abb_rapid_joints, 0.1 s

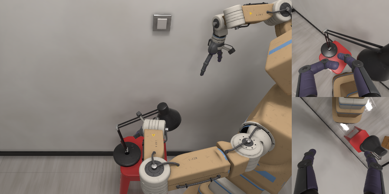R joints 138 1 -111 77 -83 48 70, 397 -101 1047, 0 0 -100, 0 100 0, 126, tips 0 -74 146, 0 74 147. L joints 87 65 -95 120 -45 -24 -136, 474 286 845, 58 -28 -76, -9 -96 28, 0, tips 0 0 146, 0 -11 108. Torso joints 412. Camera -32 813 1803, 48 -51 -72, -72 -70 2
T_ROB_R: MoveAbsJ [138.1,0.7,-111.1,76.9,-83.3,48.2,70.3], vmax, fine, tool0;
T_ROB_R: g_MoveTo 126.1;
T_ROB_R: Set_thumb [0.0,-74.4,146.1];
T_ROB_R: Set_index [0.0,73.6,146.7];
T_ROB_L: MoveAbsJ [87.5,65.3,-94.5,119.8,-44.7,-23.6,-136.2], vmax, fine, tool0;
T_ROB_L: g_MoveTo 0.0;
T_ROB_L: Set_thumb [0.0,-0.1,145.9];
T_ROB_L: Set_index [0.0,-11.3,108.2];
Set_torso [412.3];

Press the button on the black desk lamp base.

T_ROB_R: MoveAbsJ [139.5,0.8,-111.2,77.1,-83.4,48.9,70.2], vmax, fine, tool0;
T_ROB_L: MoveAbsJ [87.2,65.8,-92.3,120.7,-46.3,-23.7,-135.6], vmax, fine, tool0;
T_ROB_L: Set_thumb [0.0,0.1,146.6];
T_ROB_L: Set_index [0.0,-11.9,108.8];
Set_torso [387.0];
